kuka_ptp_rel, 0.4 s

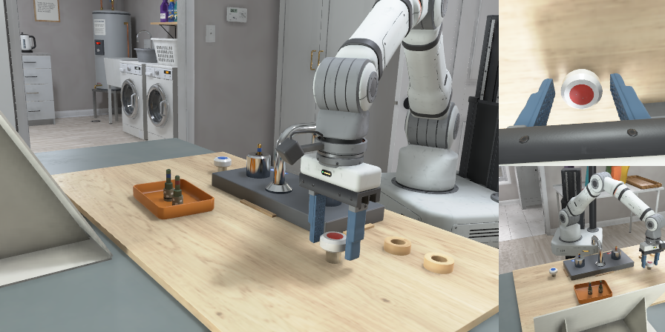R joints -46 43 74 0 64 22, 505 466 842, -1 0 -100, 41 -91 0, 60. Torso joints 359. Camera 765 1055 1117, -21 -94 -26, -98 21 3

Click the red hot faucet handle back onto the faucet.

PTP_REL {A1 -0.02, A2 -0.06, A3 0.01, A4 0.01, A5 0.06, A6 -0.10}
GRIP(11.3)
